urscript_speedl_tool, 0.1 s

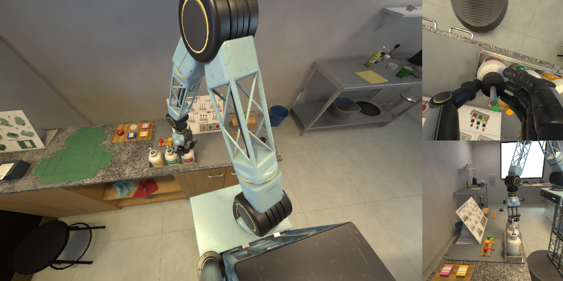R -163 767 486, 0 100 -1, -94 0 -35, 47, tips 0 -35 176, 30 29 177, 0 35 178, -30 29 177. Base. Camera 941, 0 81 58, 100 0 0

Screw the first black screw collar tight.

speedl(in_tool([-0.003, -0.005, 0.003, 0.03, 0.01, 2.03]), a=5)
rq_move(202)
set_thumb([0.000, 0.000, 0.000])
set_index([0.000, 0.000, 0.000])
set_middle([0.000, -0.011, -0.008])
set_ring([0.000, 0.000, 0.000])
set_base([0.000, 0.000, 0.00])
